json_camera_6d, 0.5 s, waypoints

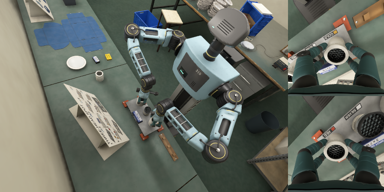R -17 25 999, -19 51 84, -14 84 -53, 39, tips 19 -28 131, 19 28 131, -19 29 131, -19 -29 131. L 70 163 936, -20 50 84, -1 86 -52, 41, tips 19 29 131, 19 -28 131, -19 -28 131, -19 30 131. Base. Camera 944, 19 -51 -84
{"right": {"position": [-0.017, 0.025, 0.999], "rotation": [0.972, 0.216, 0.091, -0.136, 0.835, -0.533], "gripper": 0.039, "thumb": [0.019, -0.028, 0.131], "index": [0.019, 0.028, 0.131], "middle": [-0.019, 0.029, 0.131], "ring": [-0.019, -0.029, 0.131]}, "left": {"position": [0.070, 0.163, 0.936], "rotation": [0.980, 0.110, 0.165, -0.009, 0.856, -0.516], "gripper": 0.041, "thumb": [0.019, 0.029, 0.131], "index": [0.019, -0.028, 0.131], "middle": [-0.019, -0.028, 0.131], "ring": [-0.019, 0.030, 0.131]}, "base": [0.000, 0.000, 0.000]}

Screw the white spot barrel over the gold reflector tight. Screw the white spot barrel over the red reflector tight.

{"right": {"position": [-0.018, 0.025, 1.000], "rotation": [0.247, 0.853, -0.459, -0.951, 0.121, -0.286], "gripper": 0.025, "thumb": [0.019, -0.018, 0.129], "index": [0.019, 0.013, 0.127], "middle": [-0.019, 0.012, 0.127], "ring": [-0.019, -0.013, 0.127]}, "left": {"position": [0.070, 0.163, 0.936], "rotation": [0.362, 0.833, -0.419, -0.912, 0.222, -0.346], "gripper": 0.027, "thumb": [0.019, 0.019, 0.129], "index": [0.019, -0.013, 0.127], "middle": [-0.019, -0.014, 0.127], "ring": [-0.019, 0.012, 0.127]}, "base": [0.000, 0.000, 0.000]}
